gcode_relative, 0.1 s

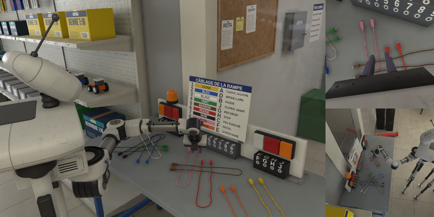R 801 241 92, 29 42 -86, 81 -58 -2, 28. Base. Camera 204 -857 800, 34 87 -35, 92 -38 -6

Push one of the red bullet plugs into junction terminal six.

G91 G1 X6.3 Y-2.8 Z-5.2 A-1.2 B0.8 C1.4 S27.7
